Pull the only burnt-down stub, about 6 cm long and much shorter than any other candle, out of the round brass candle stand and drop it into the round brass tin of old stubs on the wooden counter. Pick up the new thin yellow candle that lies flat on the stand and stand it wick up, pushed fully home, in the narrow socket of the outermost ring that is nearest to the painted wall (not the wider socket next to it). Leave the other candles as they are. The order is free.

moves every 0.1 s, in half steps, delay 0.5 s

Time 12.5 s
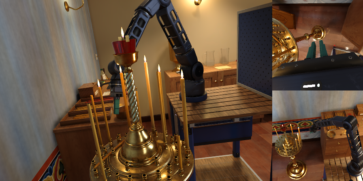C516 R463587460486593466465527590014e541450547

R512492395497454480500
R520498409498458483500
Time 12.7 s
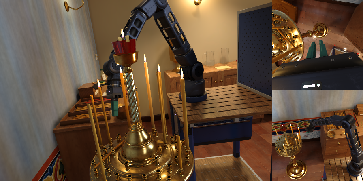C516 R463585449494593464453529584014e535454544

R527502421498462483500
R537510436499468486500
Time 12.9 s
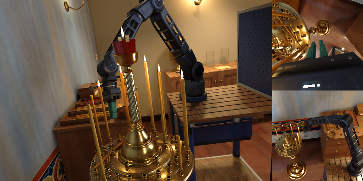C516 R463584439503593464443531576014e529458541

R544516449497474489500
R549520461497482494500
